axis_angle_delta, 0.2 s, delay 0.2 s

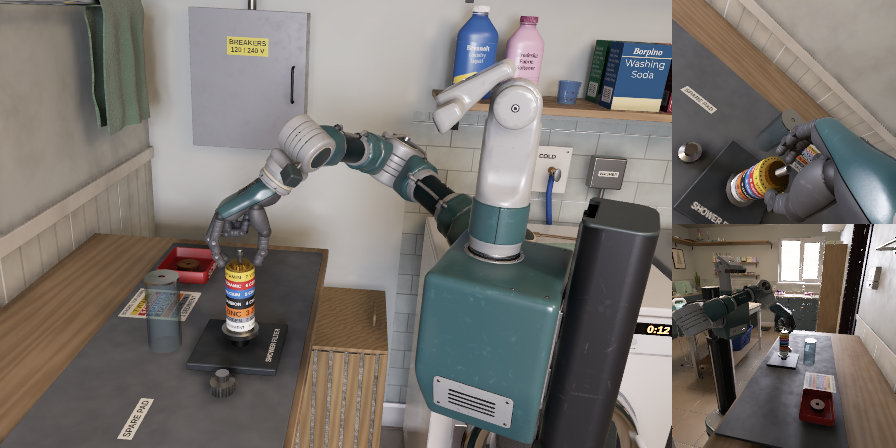R 455 25 185, 0 0 -100, 88 48 0, 41, tips 15 18 124, 24 76 126, 6 73 125, -10 40 66, -21 40 59. Base. Camera -74 754 580, 41 -84 -34, -89 -45 5

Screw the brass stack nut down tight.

position: 0.0 0.0 0.0; gripper: 2.8; thumb: 0.0 0.6 0.0; index: 0.0 -1.0 0.0; middle: 0.0 -0.8 0.0; ring: 0.0 0.0 0.0; little: 0.1 0.0 -0.1
base: 0.0 0.0 0.0
